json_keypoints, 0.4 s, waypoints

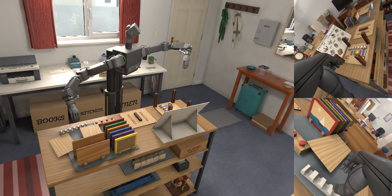R 104 -734 110, 0 1 -100, 95 -32 0, 36, tips 13 15 104, 17 64 105, 3 64 105, -10 64 102, -23 66 92. L 507 343 341, 0 0 -100, -35 94 0, 81, tips 13 10 103, 18 -89 104, 3 -90 105, -11 -90 102, -24 -88 86. Base. Camera 1178 -1653 1079, -41 77 -48, 86 51 9
{"right": {"points": [104.2, -735.1, 230.5, 77.9, -724.8, 110.5, 130.7, -742.6, 110.4], "thumb": [12.7, 15.4, 103.9], "index": [17.3, 63.9, 104.9], "middle": [3.2, 63.6, 105.2], "ring": [-10.4, 63.8, 102.1], "little": [-23.1, 65.9, 92.0]}, "left": {"points": [507.5, 343.0, 461.5, 490.0, 390.5, 341.6, 524.9, 296.2, 341.3], "thumb": [12.7, 10.3, 103.3], "index": [17.7, -89.0, 104.3], "middle": [3.4, -89.5, 105.3], "ring": [-10.6, -90.1, 102.1], "little": [-23.7, -87.9, 85.8]}, "base": [0.0, 0.0, 0.000]}

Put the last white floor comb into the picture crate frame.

{"right": {"points": [92.5, -753.2, 181.5, 66.0, -743.1, 61.7, 117.8, -763.1, 61.4], "thumb": [12.8, 15.2, 103.9], "ring": [-10.4, 63.9, 102.1], "little": [-23.0, 65.1, 92.0]}, "left": {"points": [507.7, 343.0, 461.4, 490.0, 390.4, 341.5, 525.0, 296.1, 341.3]}}
